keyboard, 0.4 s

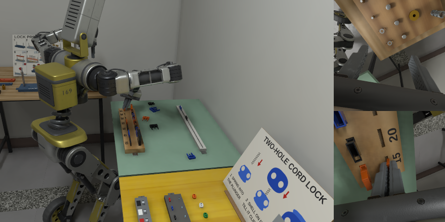R -187 741 1479, -32 95 4, -92 -31 -23, 3. L -465 566 1810, 0 100 0, 53 0 85, 70. Base. Camera 790, 3 45 89, 100 -7 0

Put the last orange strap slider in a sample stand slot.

R> d3 f3 s2 x3
